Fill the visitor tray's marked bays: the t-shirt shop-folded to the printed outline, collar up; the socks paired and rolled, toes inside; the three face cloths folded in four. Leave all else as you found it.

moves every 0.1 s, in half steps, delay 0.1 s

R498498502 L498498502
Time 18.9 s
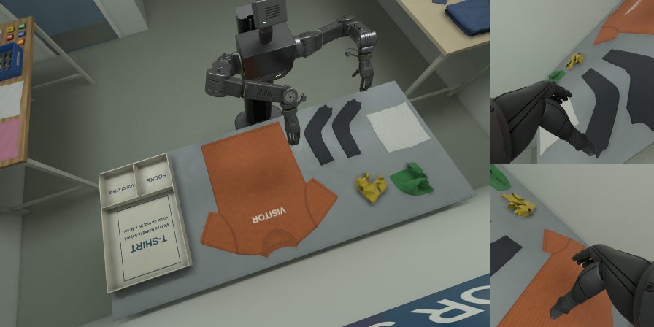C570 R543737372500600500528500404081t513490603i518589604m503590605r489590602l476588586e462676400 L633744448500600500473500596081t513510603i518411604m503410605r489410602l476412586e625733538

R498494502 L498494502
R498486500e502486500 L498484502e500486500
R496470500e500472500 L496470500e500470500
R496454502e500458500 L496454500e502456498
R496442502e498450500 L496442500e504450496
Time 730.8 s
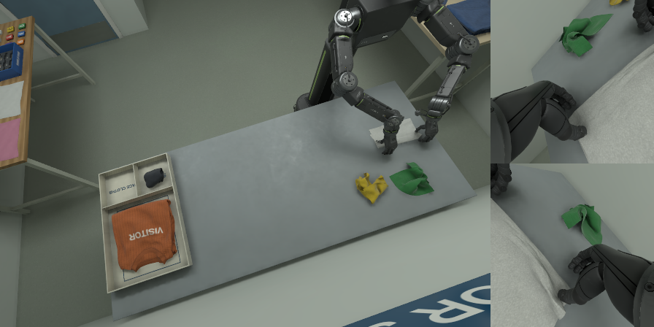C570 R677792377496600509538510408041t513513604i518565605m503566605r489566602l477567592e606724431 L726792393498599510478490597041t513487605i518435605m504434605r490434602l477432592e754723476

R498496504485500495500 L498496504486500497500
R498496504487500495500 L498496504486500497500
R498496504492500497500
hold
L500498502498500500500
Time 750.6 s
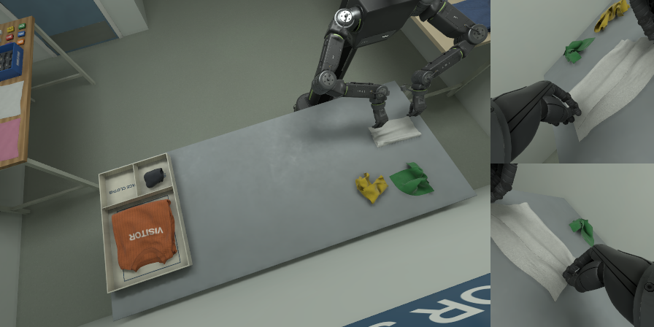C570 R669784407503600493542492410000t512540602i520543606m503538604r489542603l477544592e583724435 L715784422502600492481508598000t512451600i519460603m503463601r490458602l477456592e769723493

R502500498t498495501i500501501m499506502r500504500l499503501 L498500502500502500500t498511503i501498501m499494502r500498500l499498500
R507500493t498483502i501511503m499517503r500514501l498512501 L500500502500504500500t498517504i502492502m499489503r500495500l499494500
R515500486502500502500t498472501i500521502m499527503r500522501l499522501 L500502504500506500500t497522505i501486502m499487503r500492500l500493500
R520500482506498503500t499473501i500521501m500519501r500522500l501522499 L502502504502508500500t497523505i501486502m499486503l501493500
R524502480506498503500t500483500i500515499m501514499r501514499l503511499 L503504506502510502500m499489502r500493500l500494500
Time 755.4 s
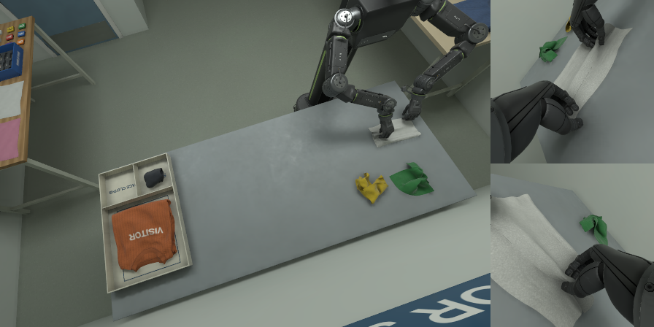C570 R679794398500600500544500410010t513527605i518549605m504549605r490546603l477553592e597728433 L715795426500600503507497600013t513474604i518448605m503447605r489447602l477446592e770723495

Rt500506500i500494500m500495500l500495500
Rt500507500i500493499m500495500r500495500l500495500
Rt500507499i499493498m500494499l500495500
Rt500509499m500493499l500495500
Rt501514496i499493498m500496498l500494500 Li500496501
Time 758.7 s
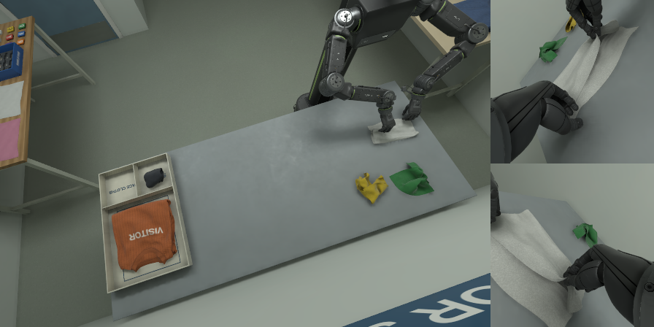C570 R678787402504600491543490410000t512535605i519543606m504543606r490538602l477539592e592727433 L715794426500600503508497600014t513474604i518447605m503447605r489447602l477446592e770723495

R491502531481500492500 Li500497501
R491506533481500490500
R491508533481500490500
R491508533481500490500 Lm501499500
R493510529483500492500
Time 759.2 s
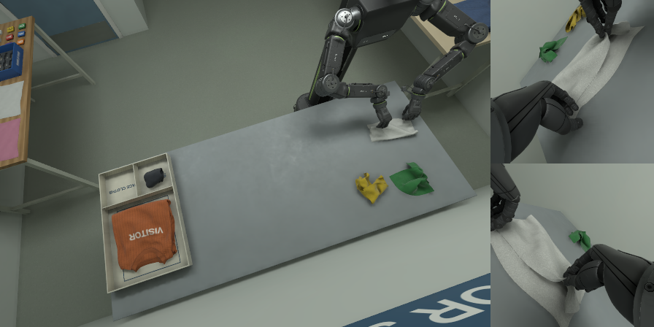C570 R677787408511597477542474413000t512535605i519543606m504543606r490538602l477539592e588732436 L715794426500600503508497600014t513474604i518447606m503447606r489447602l477446592e770723495

R494514525483500492500
R496514520487500493500
R496512517489500495500 Li500498501
R497506510494500497500
Li500498500m499500500
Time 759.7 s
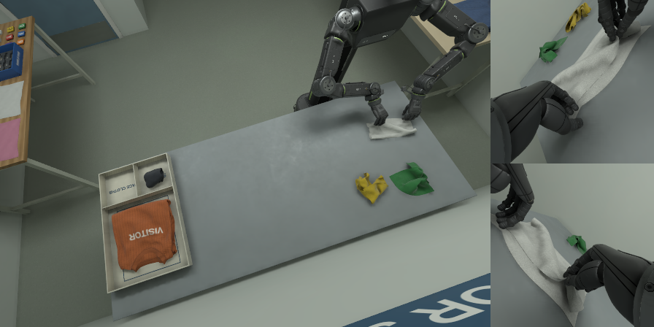C570 R676789413517592465540461417000t512535605i519542606m504543606r490538602l477539592e586737439 L715794426500600503508497600014t513474604i517447606m504447605r489447602l477446592e770723495

hold
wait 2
Li501498501
hold
R500494498502500502500e503488492
R502488496504500502500
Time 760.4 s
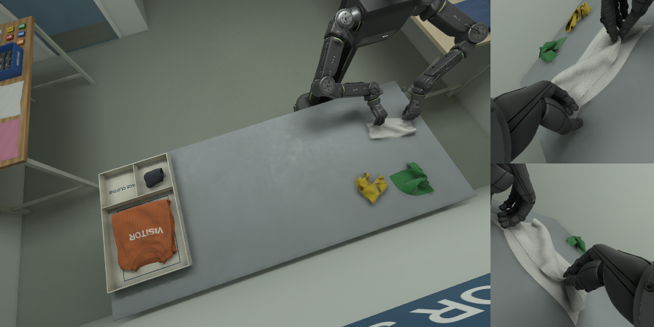C570 R676790414518591464540460418000t512535605i519542606m504543606r490538602l477539592e586738440 L715794426500600503507497600014t513474604i518447605m503447605r489447602l477446592e770723495

R503482492508500503500 L498504504502500500500
R505476487511500505500
R504472483513500507500 Lm501500500
R506468481513500507500
R506468479515500507500 Li500499500
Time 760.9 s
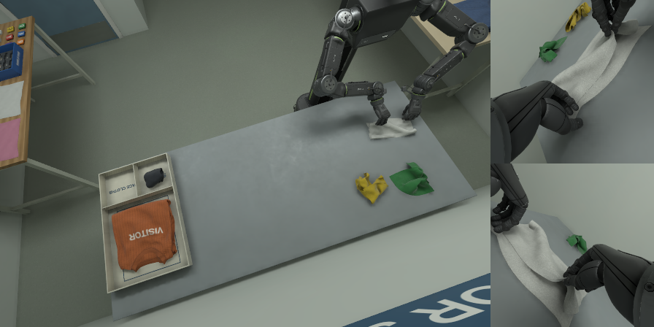C570 R676786411514594470541467415000t512535605i519542606m504543606r490538602l477539592e586734437 L715794426500600503507497600014t513474604i518447605m504447605r489447602l477446592e770723495

R506468479513500507500 L500506502
R506468477513500505500
R506470477511500505500 Lm499500500
R506470475511500505500
R503472474511500505500
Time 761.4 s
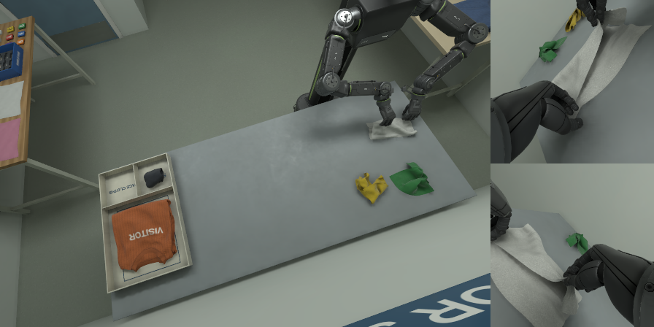C570 R678779406510597479542477412000t512535605i519542606m504543606r490538602l477539592e588727434 L715795426500600503507497600014t513474604i518447605m504448605r489447602l477446592e770723495

R504474476511500505500e511470489 Lm500500501
R502478476509500505500e511470489 Li499499501
R502482482506500503500
R502486484506500503500 Lm500499501
R501490492
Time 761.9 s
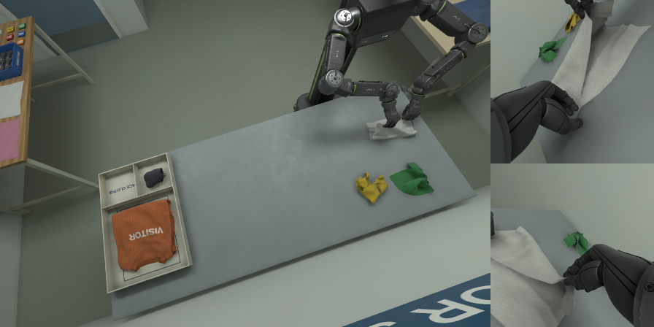C570 R678774402507599486543485411000t512535605i519543606m504544606r490538602l477539592e590722432 L715794426500600503508497600013t513474604i517448605m503448605r489447602l477446592e770723495

Li500498501
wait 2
Li501498500m500498500
hold
L500504504t500502500i501496500m500496500r500498500l500498500
L499494506498498500500t500508500i500489500m500490500r500493500l500492500
L497484508494496501500t500509500i500486500m500487500r500491500l500491500
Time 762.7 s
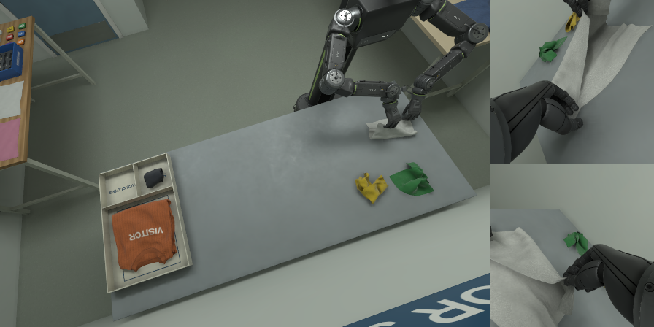C570 R678773401506599488543486411000t512535605i519543606m504544606r490538602l477539592e590720432 L715795426500600503508497600014t513474604i518448605m503447605r489447602l477446592e770723495

L495474509490494501500i500487500
L493470507486492499500i500497500m500498500r500497500
L488476505482492500500i500503500m500502500
L486486503480492500500m500503500
L484492500478490500500i500503500m500502500
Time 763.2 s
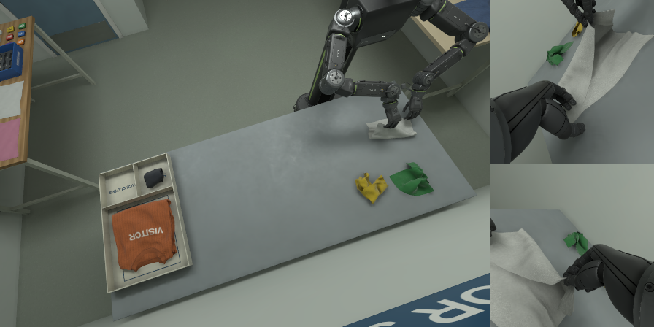C570 R678773401506599488543486411000t512535605i519543606m504544606r490538602l477539592e590720432 L714790427500600495503505600034t513483604i518435605m503436605r489438602l477436592e772724498

L482496498478490500500
L478498498478490500500
L476498498478492500500
L476500496478490500500
L475502492478490498500e479530488
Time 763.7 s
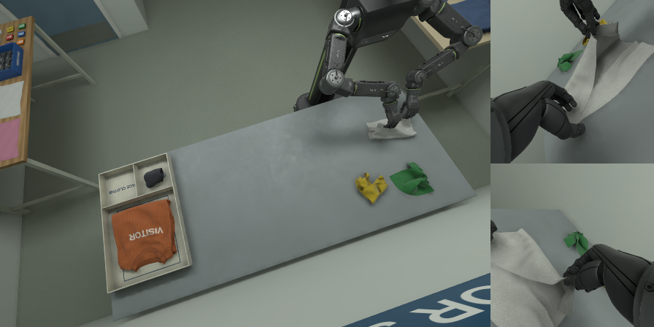C570 R678773401506599488543486411000t512535605i519543606m504544606r490538602l477539592e590720432 L711789426501598481497519598032t513483604i518438605m503438605r489438602l477436592e770730499

L479508486480490498500e474528482
L480514482484490498500
L484514481486490499500
L486512485490492499500
L491506491492496499500
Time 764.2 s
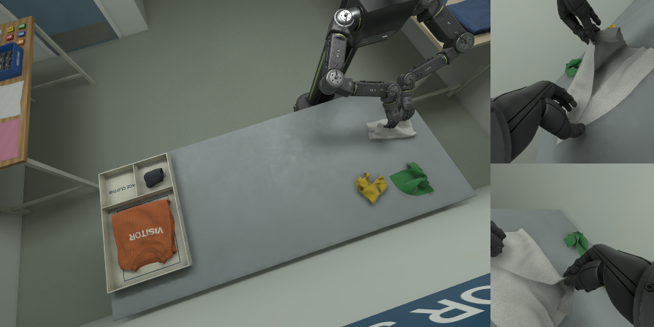C570 R678773401506599488543486411000t512535605i519543606m504544606r490538602l477539592e590720432 L706791423504594467490534594032t513483604i518438605m503438605r489438602l477436592e765736496

L496504496
hold
hold
hold
L501498494
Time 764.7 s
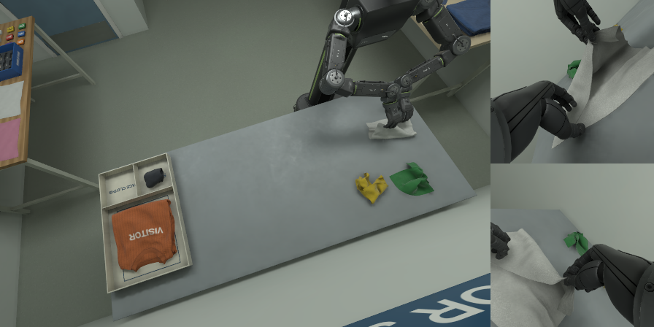C570 R678773401506599488543486411000t512535605i519543606m504544606r490538602l477539592e590720432 L705792421505593463487538592032t513483604i518438605m503438605r489438602l477436592e763738495

L505498487
L506498481
L508498481
L508498481
L506498483
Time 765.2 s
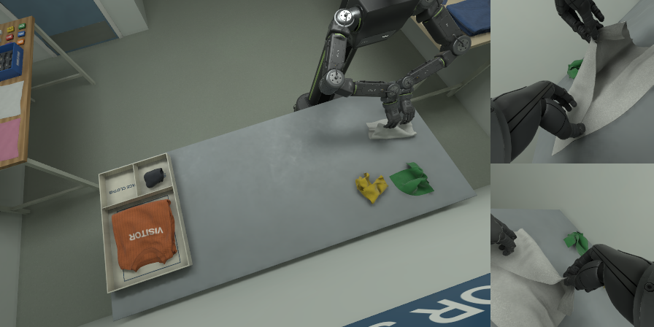C570 R678773401506599488543486411000t512535605i519543606m504544606r490538602l477539592e590720432 L706792417505593463487538592032t513483604i518438605m503438605r489438602l477436592e763738494

L505500489
hold
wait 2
L500498500t500498500i500503500m500503500r500503500l500503500
Lt500495500i500505500m500505500r500505500l500505500
Li500505500r500505500l500505500
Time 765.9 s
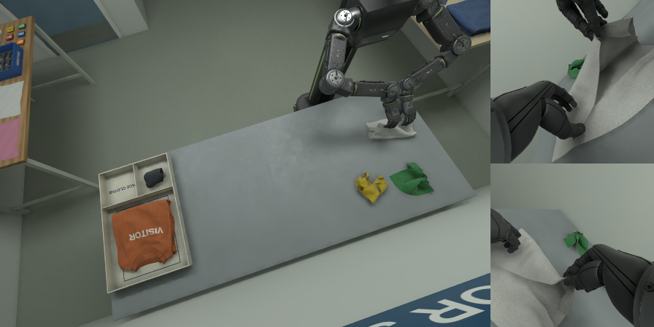C570 R678773401506599488543486411000t512535605i519543606m504544606r490538602l477539592e590720432 L707792415505593463487538592030t513482604i518440605m503440605r489439602l477438592e763738493

L500498500t500496500i500505500m500505500r500505500l500505500
L502498500t500496500i500505500m500505500r500505500l500505500
L502500498t500496500i500505500m500505500r500505500l500505500
Lt500496500i500505500m500505500r500505500l500505500
Lt500496500i500505500m500505500r500505500l500505500
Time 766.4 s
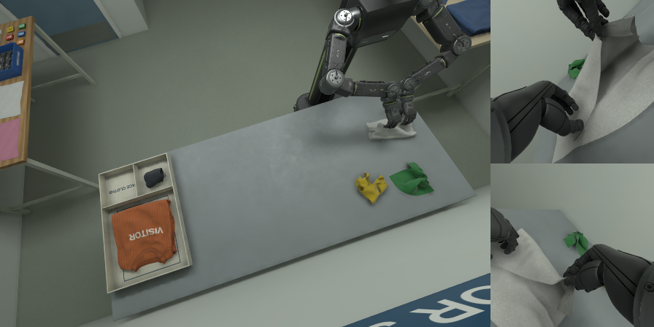C570 R678773401506599488543486411000t512535605i519543606m504544606r490538602l477539592e590720432 L707792415505593463487538592017t513476604i518447605m503447605r489447602l477445592e763737493

L500498500t500496500i500505500m500505500r500505500l500505500
L502498500t500496500i500506500m500505500r500505500l500505500
L502498498t500495500i500506500m500505500r500506500l500505500
Lt500495500i500506500m500505500r500505500l500505500
Lt500495500m500504500
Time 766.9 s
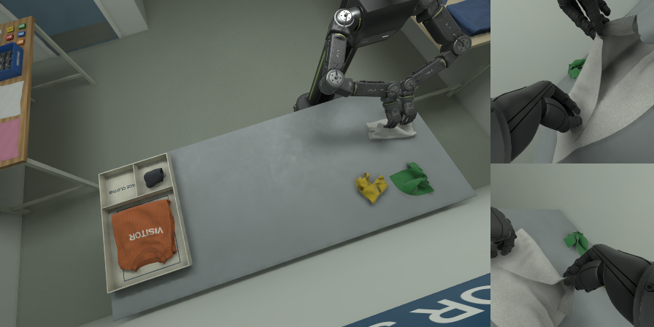C570 R678773401506599488543486411000t512535605i519543606m504544606r490538602l477539592e590720432 L708792414505593463487538592002t513470605i518455606m503455605r489455602l476453592e763737493

Lt500495500
Lt500496499i500503499m500501499
Lt502482493i499510496m500505498
Lt504469482i498518491m501509495
Lt503476487i498515493m501507496
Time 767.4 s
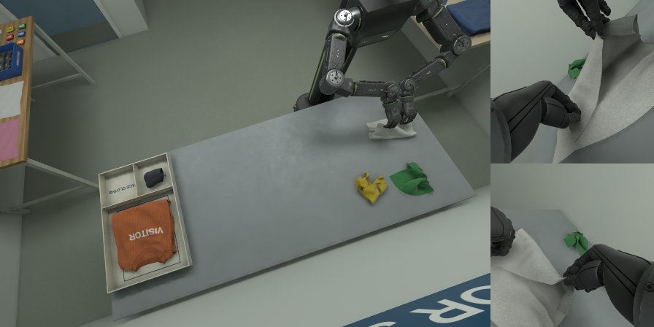C570 R678773401506599488543486411000t512535605i519543606m504544606r490538602l477539592e590720432 L708792414505593463487538592000t513465604i518458606m503458605r489457602l476456592e763737493

Lt502487494i498510496m500504498
Lt501498499i500504499m498501500
Lt500502500i501503499m499500500
hold
Li500502499
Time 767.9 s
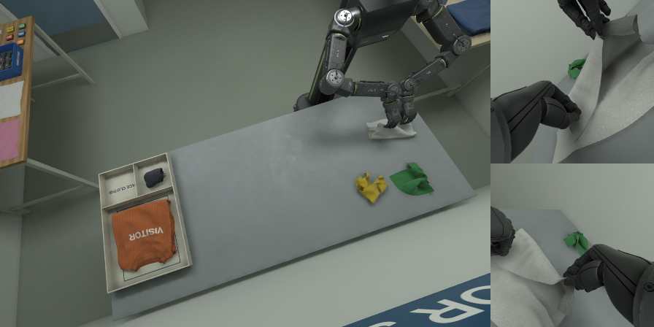C570 R678773401506599488543486411000t512535605i519543606m504544606r490538602l477539592e590720432 L708792414505593463487538592000t512463603i519457606m503459605r489457602l476456592e762737493

hold
hold
L504490502502500500500
L506480499506500501500
L510472499508500501500
L510470499508500501500e511472493
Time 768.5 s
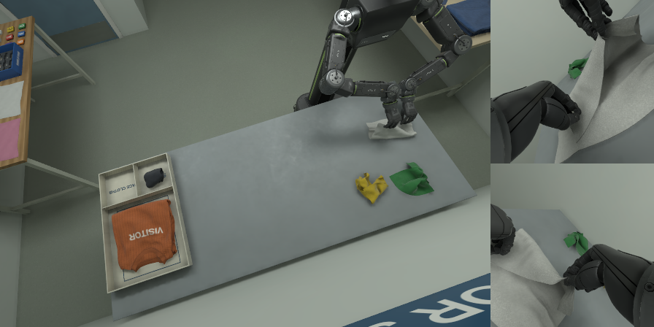C570 R678773401506599488543486411000t512535605i519543606m504544606r490538602l477539592e590720432 L708791414505593464487536592000t512463603i519457606m503459605r489457602l476456592e763736493

L510472499508500501500e511472493
L508474499506500501500e509474493
L506482499e506484497
L504490502502500500500
hold
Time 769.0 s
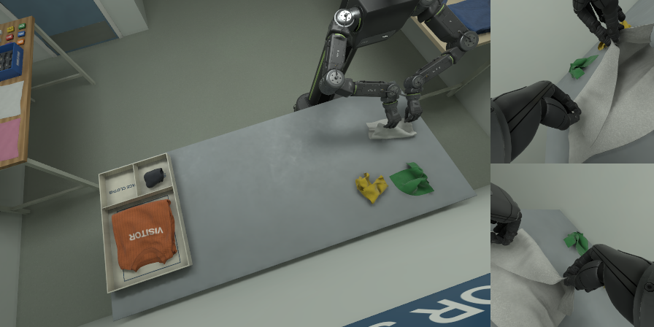C570 R678773401506599488543486411000t512535605i519543606m504544606r490538602l477539592e590720432 L710786413504595469487531594000t512463603i519457606m503459605r489457602l476456592e765731492

hold
hold
R499488494 L500498502502500500500
R501478488 L504498504504498500500t500505500i500497501m500494501r500495500l499495501
R500464480500502500500 L506498503506498501500t500515501i500486502m500484502r500490500l499488501
R501458474 L509498505508498501500t500521501i500482501m500480502r500481500l499482500
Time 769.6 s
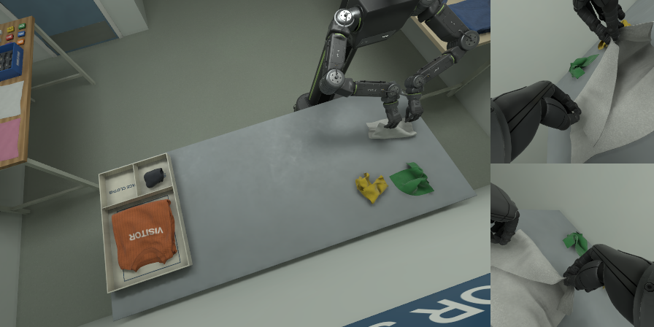C570 R679772399506599488543486411000t512535605i519543606m504544606r490538602l477539592e590720431 L711785414504595470487530595000t512464603i519457606m503458605r489457602l476455592e766730492

R503454466500504500500 L511498505510498501500t500518501i500482500m500487500l501483499
R502456460 L511498507512498501500i499489498m500490499r500489500
R502462458498504500500 L511498507512496503500i499495499m500495499r500495500
R502472456 L511498507512496503500t501501500i499499499r500497500
R504484455498504500500 L513498507512496503500
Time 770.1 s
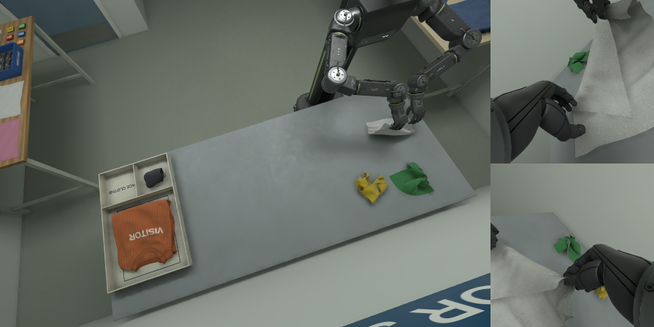C570 R679764393505599488542487410000t512535605i519543606m504544606r490538602l477539592e592715430 L713785415504597477485523596034t512485604i519437606m503439606r489438602l476435592e767728492

R503492453 L513500507512498501500
R503502453500504498500e522496496 L511502507512498501500
R503510453 L511504509512496501500
R503518451500504500500 L511508509512496503500
R503524451 L511510509510496503500
